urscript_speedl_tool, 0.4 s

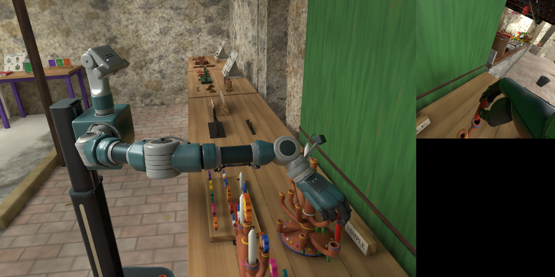R 308 521 634, 39 92 5, 40 -12 -91, 8, tips 15 33 124, 23 58 126, 6 55 125, -10 43 56, -22 42 51. Base. Camera 759, -2 40 92, 100 6 0

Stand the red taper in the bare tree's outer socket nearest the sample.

speedl(in_tool([-0.017, -0.012, 0.020, -0.01, -0.03, -0.01]), a=5)
rq_move(255)
set_thumb([0.000, 0.000, 0.000])
set_index([0.000, 0.000, 0.000])
set_middle([0.000, 0.000, 0.000])
set_ring([0.000, 0.000, 0.000])
set_little([0.000, 0.000, 0.000])
set_base([0.000, 0.000, 0.000])
